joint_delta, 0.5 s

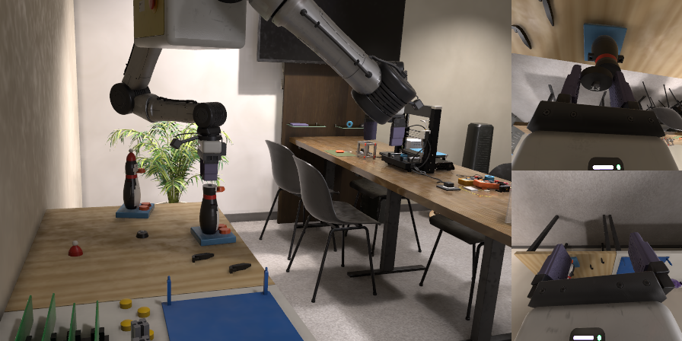R joints 46 20 -56 87 48 -100 51, 537 -103 1136, 0 0 -100, 0 -100 0, 94. L joints -17 37 -53 131 7 -91 51, 125 156 1005, -1 0 -100, 19 98 -1, 47. Torso joints 653. Base. Camera -377 -1110 1323, 45 87 -22, 89 -45 4

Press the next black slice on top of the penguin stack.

R500500500499500500500500 L490522543518525499537490 B500500500
